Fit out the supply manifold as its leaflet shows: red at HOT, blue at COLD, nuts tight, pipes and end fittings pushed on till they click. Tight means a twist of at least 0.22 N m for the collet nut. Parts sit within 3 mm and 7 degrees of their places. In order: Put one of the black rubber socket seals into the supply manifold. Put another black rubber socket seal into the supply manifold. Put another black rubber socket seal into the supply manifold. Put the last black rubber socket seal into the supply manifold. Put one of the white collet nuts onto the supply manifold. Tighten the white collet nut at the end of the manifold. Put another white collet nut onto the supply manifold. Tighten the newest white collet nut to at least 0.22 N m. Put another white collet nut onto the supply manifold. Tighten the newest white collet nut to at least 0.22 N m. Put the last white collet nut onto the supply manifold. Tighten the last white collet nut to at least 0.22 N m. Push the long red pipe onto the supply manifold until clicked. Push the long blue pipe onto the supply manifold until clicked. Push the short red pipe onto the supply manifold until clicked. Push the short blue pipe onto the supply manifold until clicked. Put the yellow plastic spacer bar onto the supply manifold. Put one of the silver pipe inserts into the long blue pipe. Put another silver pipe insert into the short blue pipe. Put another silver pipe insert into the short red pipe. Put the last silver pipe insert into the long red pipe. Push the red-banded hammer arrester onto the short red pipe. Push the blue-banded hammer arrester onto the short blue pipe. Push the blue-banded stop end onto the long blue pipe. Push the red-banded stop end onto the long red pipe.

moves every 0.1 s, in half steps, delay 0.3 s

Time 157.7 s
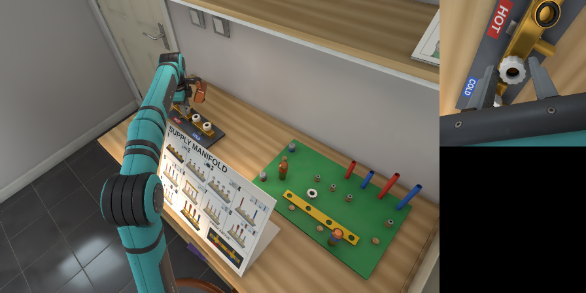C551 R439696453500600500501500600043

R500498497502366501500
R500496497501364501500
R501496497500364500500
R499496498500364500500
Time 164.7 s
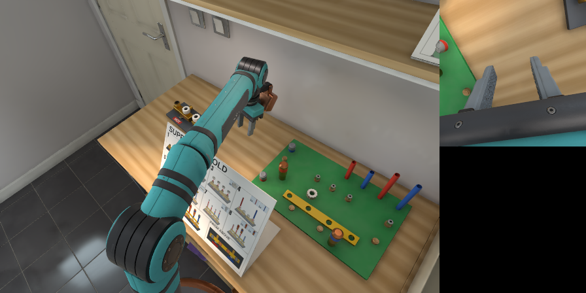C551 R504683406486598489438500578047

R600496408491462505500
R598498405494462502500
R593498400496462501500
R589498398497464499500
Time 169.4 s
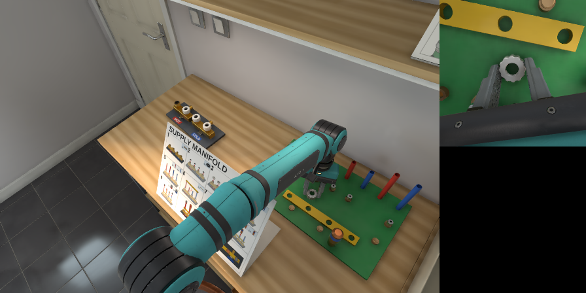C551 R553708351490596474406500533033

R482390523500470500500
R471406537500462500500
R456438556500450500500
R441466571500438500500
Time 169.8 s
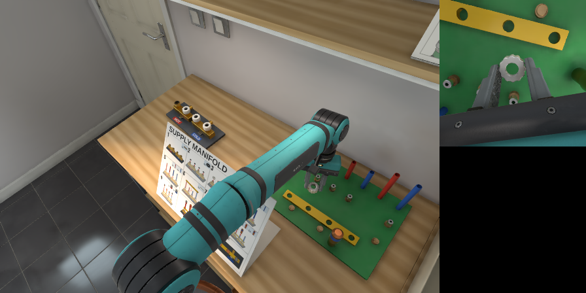C551 R553695352492596474404500527033

R425486583500426500500
R415494587500420500500
R408496587500416500500
R407498585500414500500
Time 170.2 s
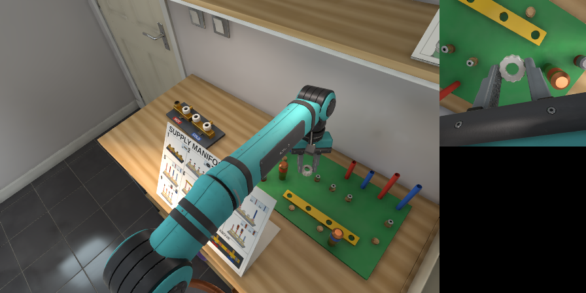C551 R546682361500596473400500499033

R407498585502412501500
R406498584502412501500
R402498584502412501500
R403498584501412501500
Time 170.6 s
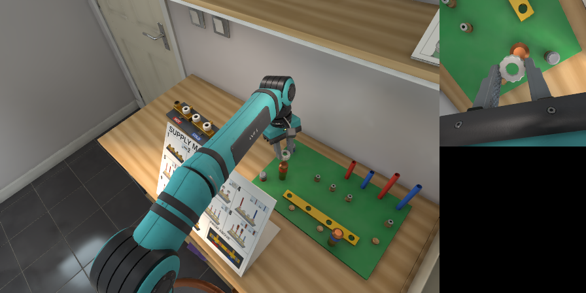C551 R529682379516596476417500444033

R402498585501414502500
R401498586501414502500
R400500586501412502500
R399500586502412501500
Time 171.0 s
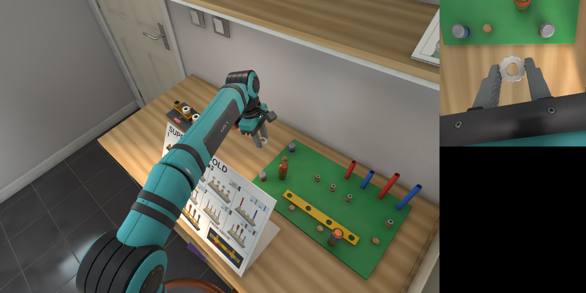C551 R514682392525596486452500412033

R400500584502412502500
R399498586502412502500
R398498586502412500500
R395498584502412501500
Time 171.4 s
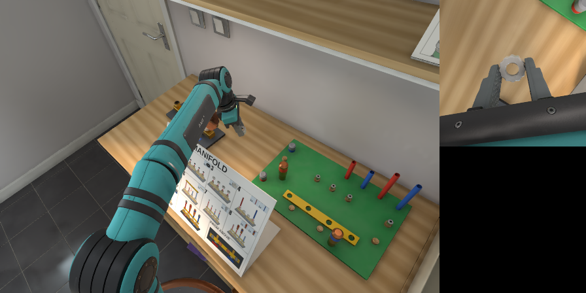C551 R494682410528596502511499401033

R396498583502414501500
R395498584501414503500
R397498585502420501500
R394498583501426501500
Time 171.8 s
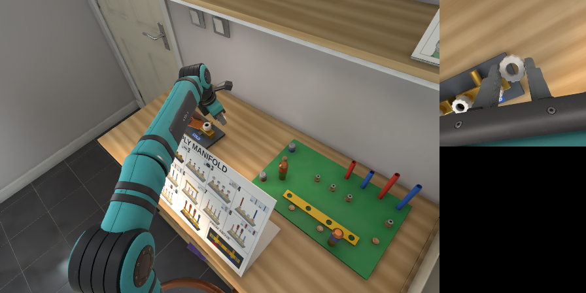C551 R478682423524596515555499416033

R395498581501440502500
R396498582501452502500
R397502581501468502500
R400502580503480501500
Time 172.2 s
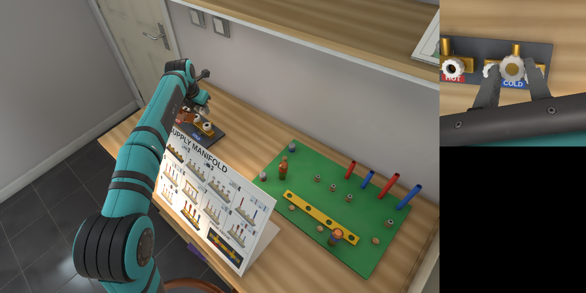C551 R459682438514596524588499453033

R403506575502490501500
R410508568
R432514551
R457514535
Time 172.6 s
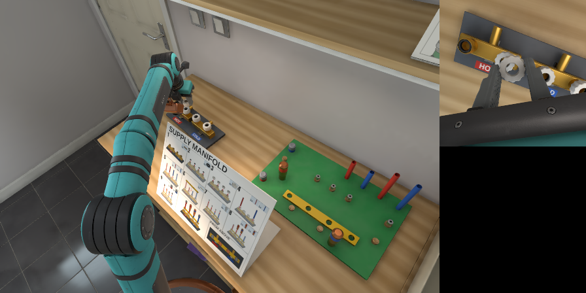C551 R441683453507596526597499475033

R479510515
hold
R498498499500500500500
hold
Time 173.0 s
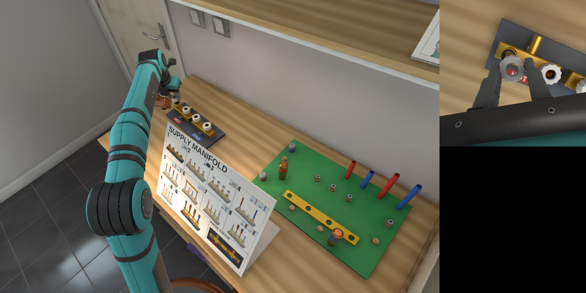C551 R428686464507596527597500477033

hold
R503510503
R506520509
R507526511
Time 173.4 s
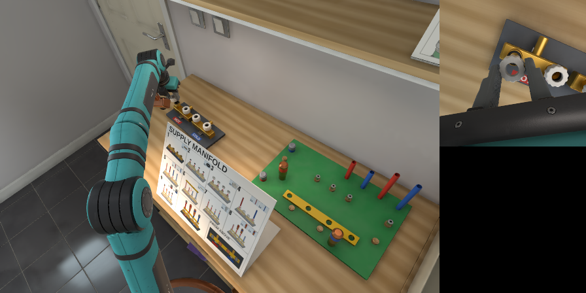C551 R426686465506596527597500477033

R503522505
hold
R499502496
hold
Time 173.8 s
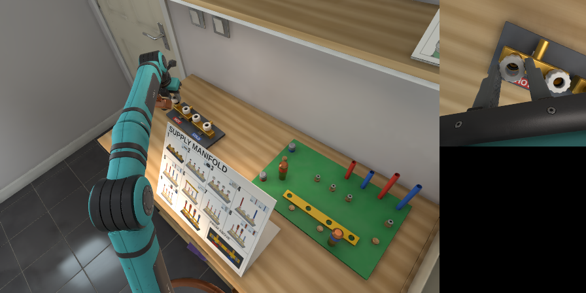C551 R427690466506596527597500477033

hold
R501498498
R501500498
R501504498
R500506498
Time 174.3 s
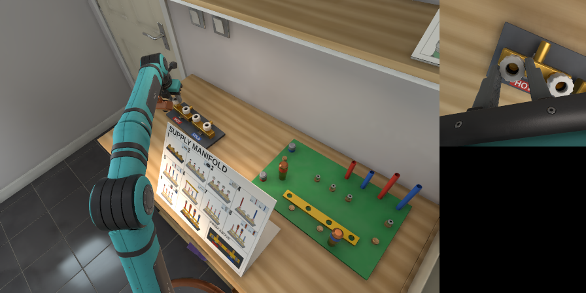C551 R427691467506596527597500477033

R499508496
R499506496
hold
hold
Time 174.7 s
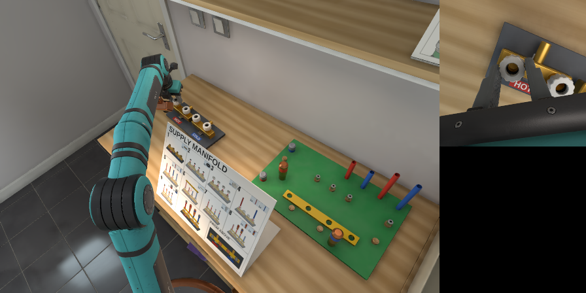C551 R427693467506596527597500477033

R500500498500500500513
hold
hold
hold
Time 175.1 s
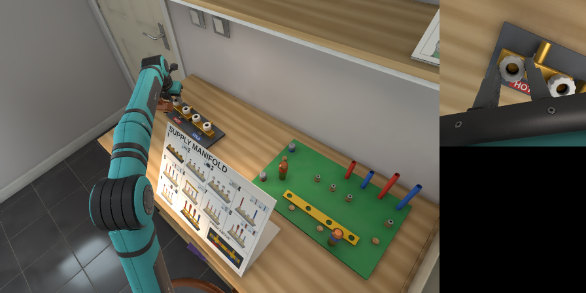C551 R427693466506596527597500477043

R499496496496500501500
R500498498488498503500
R500498498482498504500
R502498500479498505500
R500498498479498505500
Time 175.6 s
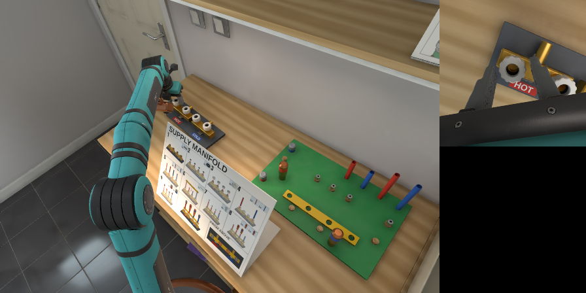C551 R427694466506596527597500477046

R499498496477498505500
R499498496477496505500
R500498498477496505500
R502496498482498504495
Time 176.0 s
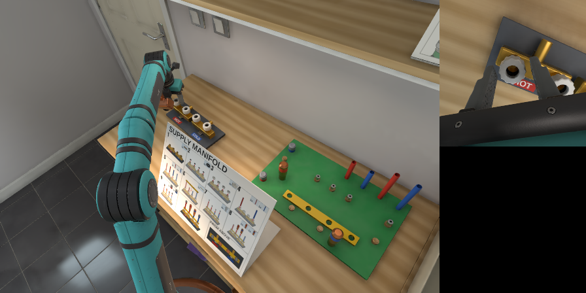C551 R428694467503599515598500478046

hold
hold
hold
R500498498500500500483
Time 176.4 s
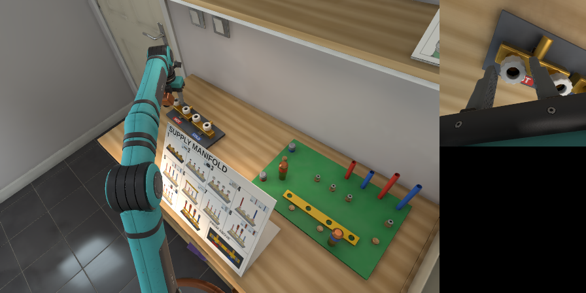C551 R427694467500600502598500480041

hold
R500498498
hold
hold
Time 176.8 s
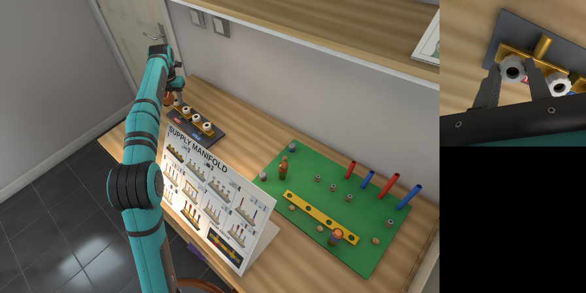C551 R427694466500600500598500480033

hold
R500498498500544500500
R500498498500590500500
R500498498500626500500
R499498498500632500500
R500498497500632500500
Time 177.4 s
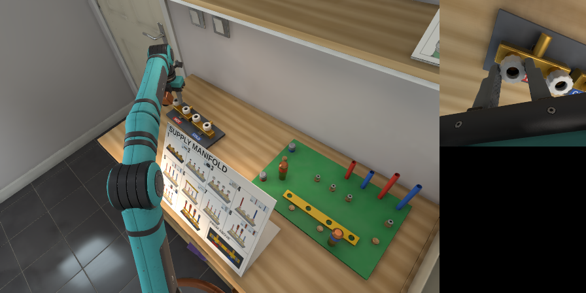C551 R427694466500600500595500468033

R500498497500632500500
R501498498500632500500
R501498498500632500500
R500498498500632500500
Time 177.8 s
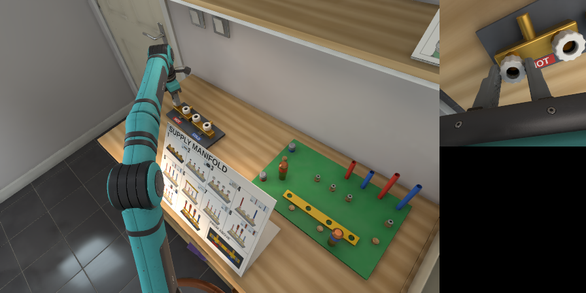C551 R427694466500600500542500409033

R500498498500632500500
R499498498500632500500
R499498498500632500500
R499498498500632500500
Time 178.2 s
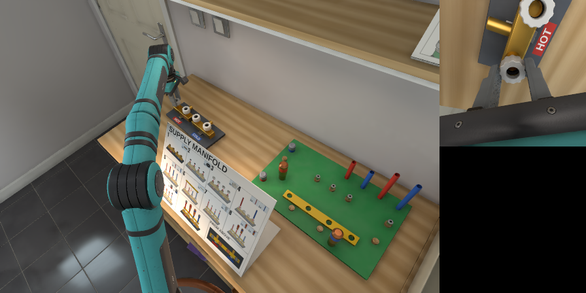C551 R427694466500600500463500407033

R500500497501632498500
R501500498501632498500
R501500498500632500500
R500500498500632500500
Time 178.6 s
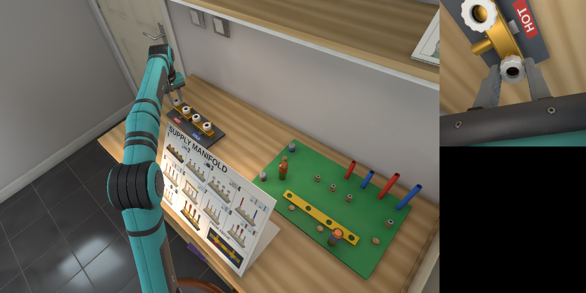C551 R427694466500600500407500464033

R500500498500632498500
R499500498499632498500
R499500498500632500500
R501500499500632500500
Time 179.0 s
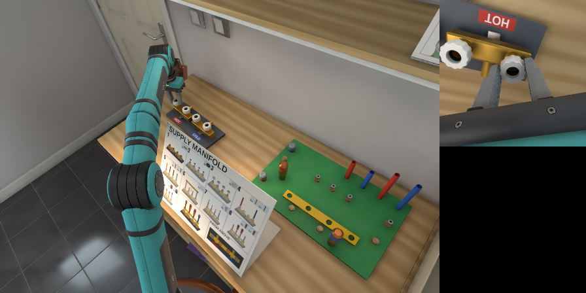C551 R427694466499600500410500543033

R501500498500632500500
R501500498498632499500
R500500498498632500500
R500500498498632500500
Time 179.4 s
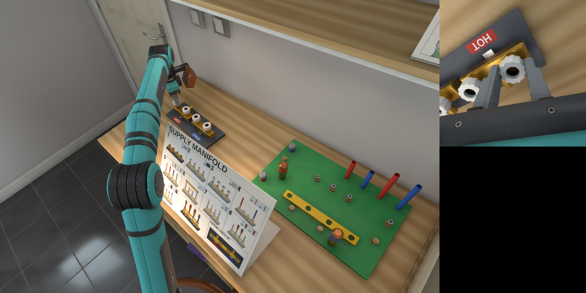C551 R427694466499600500469500595033

R500500498500632500500
R499500498500632500500
R501500497500632500500
R500500497499610501500
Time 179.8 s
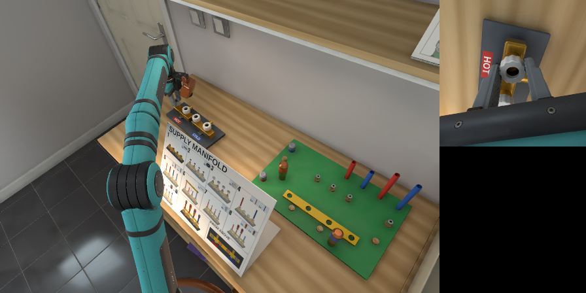C551 R427694466500600500548500588033

R501500498500568500500
R501500498500528500510
hold
hold
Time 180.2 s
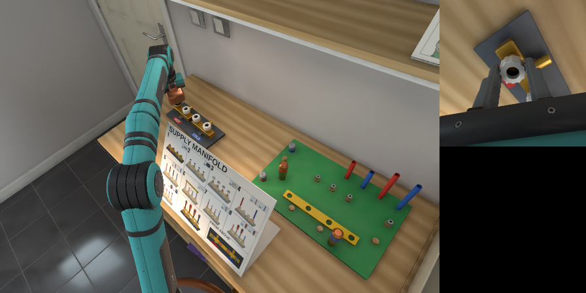C551 R427694466500600500595500531033

hold
R499494496500478500500
R499494496500436500500
R499494498500396500500
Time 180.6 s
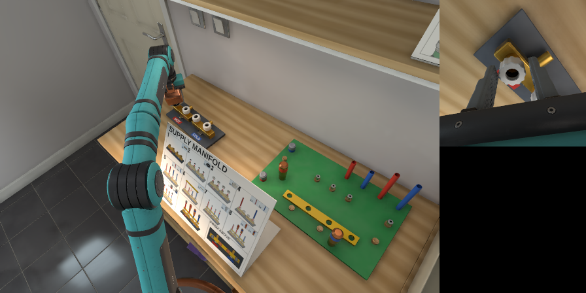C551 R428695467500600500597500525043

R499494497500374500500
R499496497500370500500
R500496497500368500500
R501496497500368500500
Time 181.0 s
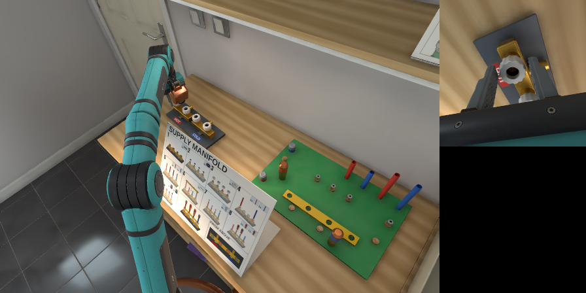C551 R427694467500600500572500569043

R501496497500368500500
R500496498502368500500
R500496498502368500500
R498496498502368500500
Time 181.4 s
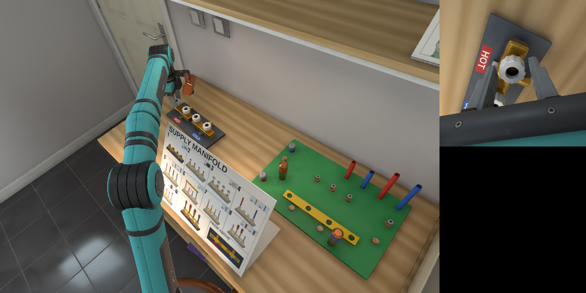C551 R427694467500600499509501600043

R499498497500368500500
R500498497500368500500
R500496497500368500500
R501496497500368500500
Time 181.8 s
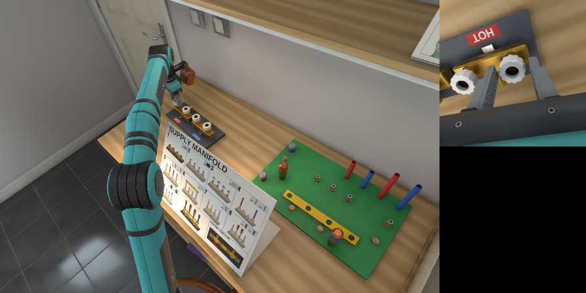C551 R427694467500600500434500575043

R501496496500368500500
R499496496500368502500
R500496496500368502500
R501496498502370501500
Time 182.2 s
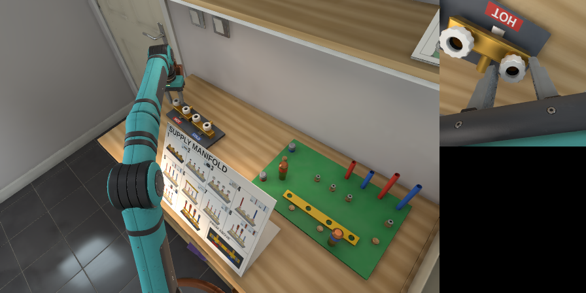C551 R427694467500600500400500503043

R501498498502370501500
R500496497500368500500
R500496497500368500500
R499496498500368500500
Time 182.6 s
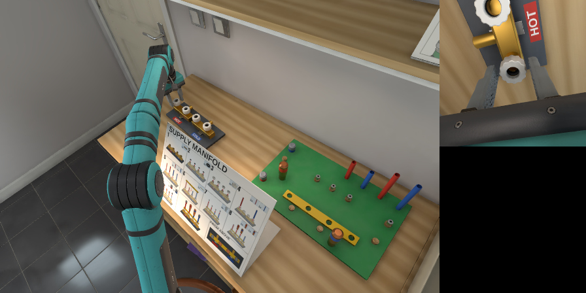C551 R427694467500600500429500429043

R499496498500368500500
R500496498500368500500
R500498498500368500500
R499498497500368500500
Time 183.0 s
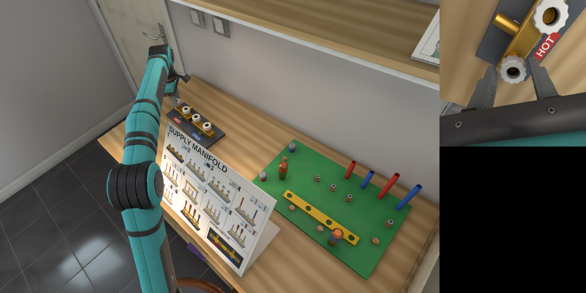C551 R427694467500600500513500401043

R499498497500368500500
R500496497499372499500
R500496497499406498500
R501496497500450500481
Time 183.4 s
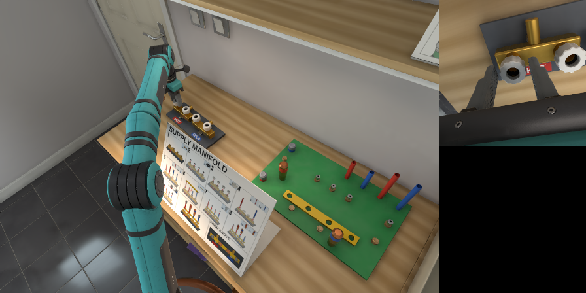C551 R427694467500600500575500434043

R499496496500484500500
hold
hold
hold
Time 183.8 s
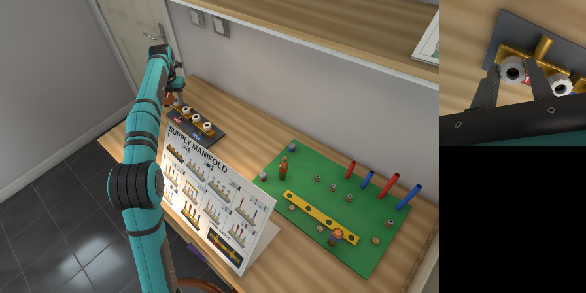C551 R427694467500600500598500480033

hold
R500496498500546500500
R500496498500592500500
R501496498500626500500
R501496497500632500500
R500496497500632500500
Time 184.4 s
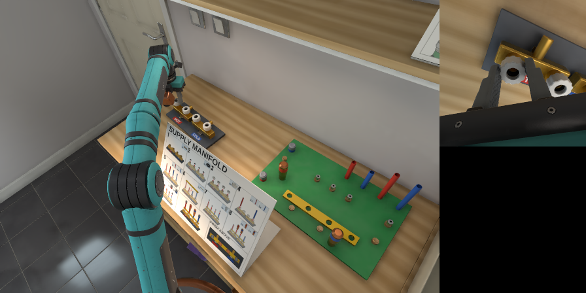C551 R427694467500600500597500475033

R500496497500632500500
R499496497500632500500
R499496497500632500500
R498496498500632500500
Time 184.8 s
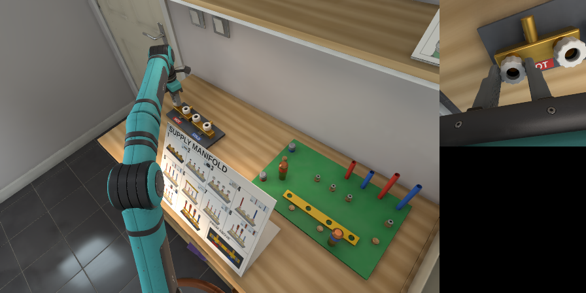C551 R428695467500600500542500409033

R500496498500632500500
R499496498500632500500
R499496498500632500500
R499496498500632500500
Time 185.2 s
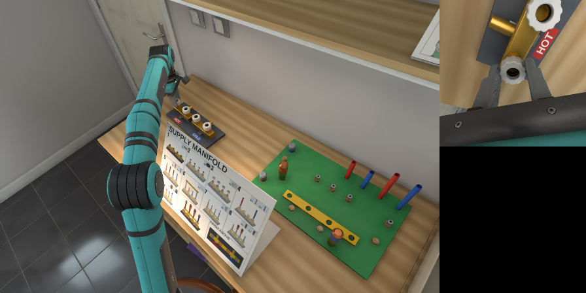C551 R428695466500600500472500404033

R498496499500632500500
R498496499500632500500
R499496498500632500500
R498496498502632500500
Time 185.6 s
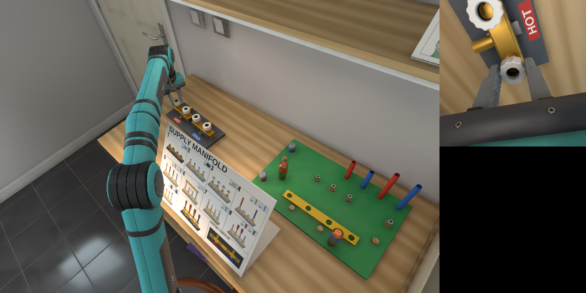C551 R428695466500600500411500455033

R500498498502632500500
R499498498500632500500
R500498500500632500500
R500498500500632500500
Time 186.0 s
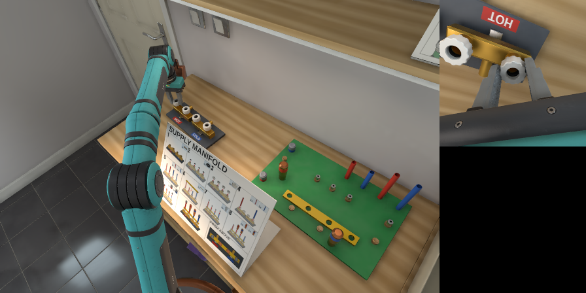C551 R427695466500600500406500534033

R500498500500632500500
R500498500500632500500
R500498500500632500500
R500498500500632500500
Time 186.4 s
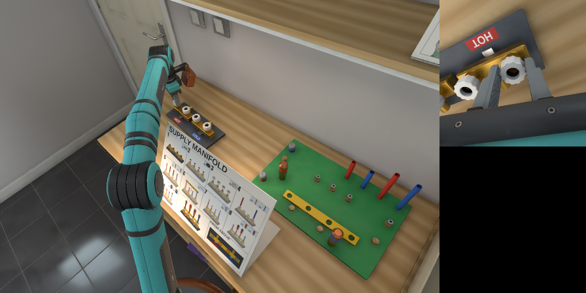C551 R427695466500600500469500595033

R500498500500632500500
R500498500500632500500
R502498499500632500500
R501498499500610500500
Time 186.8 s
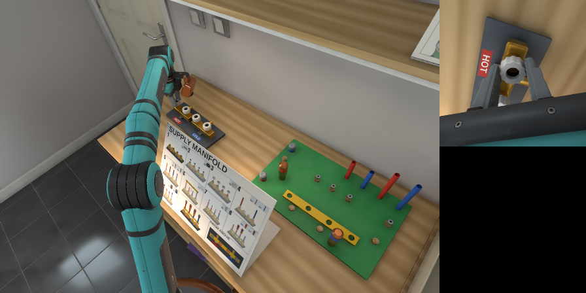C551 R427695467500600500548500588033

R501498498500568500500
R501498498500528500510
hold
hold
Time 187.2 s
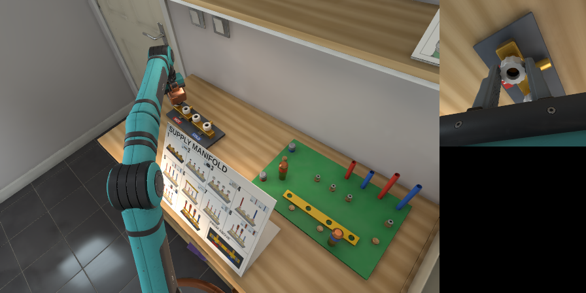C551 R427695467500600500595500531033

hold
R499494496500478500500
R499496496500436500500
R499496496500396500500
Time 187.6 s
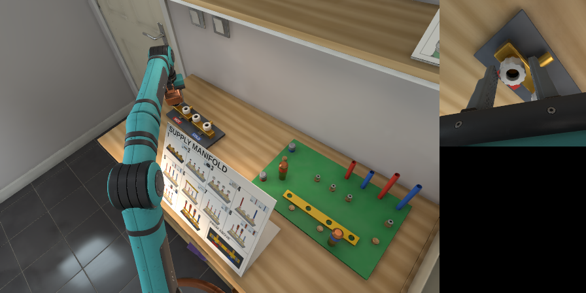C551 R427695467500600500597500525043

R500496496500374500500
R499496497500368500500
R500496497500368500500
R501496497500368500500
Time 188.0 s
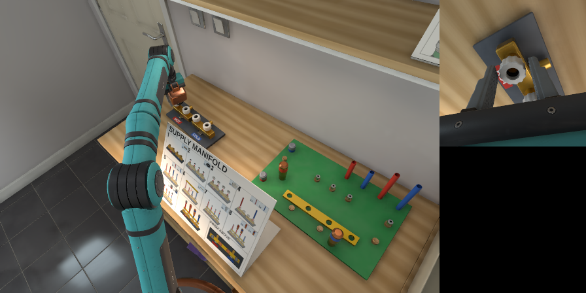C551 R427695467500600500579500562043

R501496497502368499500
R500496498502368500500
R500496498502368500500
R498496498500368500500
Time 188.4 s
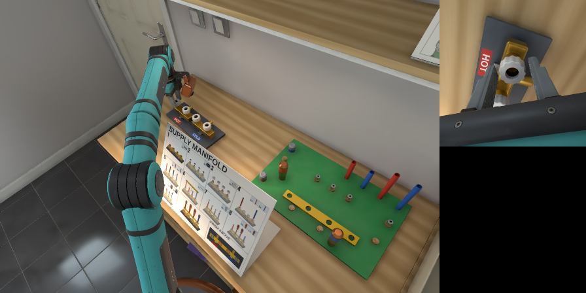C551 R427695467500600499509501600043

R499498497500368500500
R500498497500368500500
R500496497500368500500
R501496497501368502500
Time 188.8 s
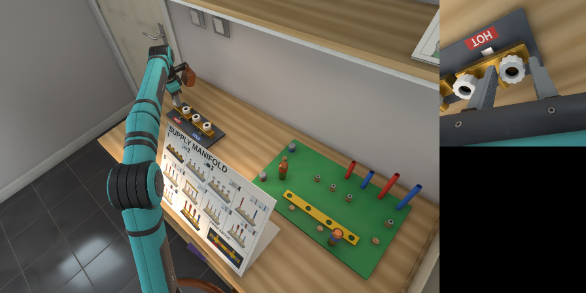C551 R427695467500600500441500581043

R501496496501370502500
R499496496500370500500
R500496496500368500500
R499496498500368500500
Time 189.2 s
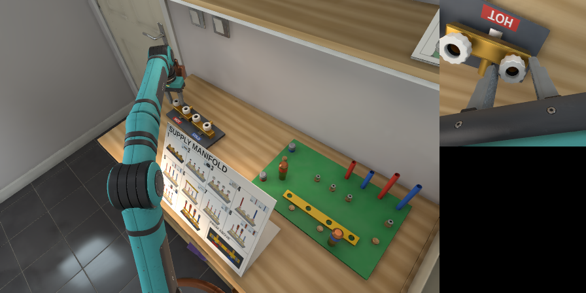C551 R427695467500600500401500513043

R501498498500368500500
R500496497500368500500
R500496497500368500500
R501496497500368500500
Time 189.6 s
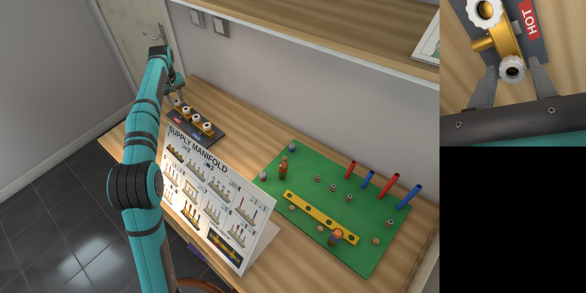C551 R427695466500600500423500437043

R499498498500368500500
R500498498500368500500
R498496498500368500500
R501496498498368499500
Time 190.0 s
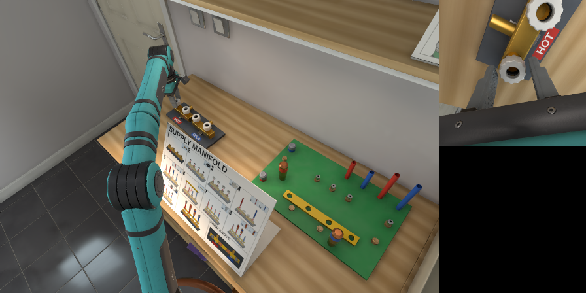C551 R427695466500600500493500400043

R499496497498368499500
R500498497500372500497
R500496497500406500497
R500496496500450500482
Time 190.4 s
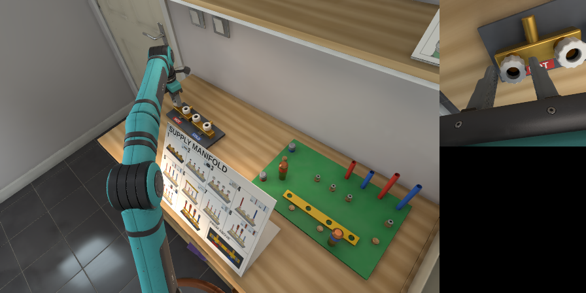C551 R427695467500600501568500427043

hold
R500498498500498500500
hold
hold
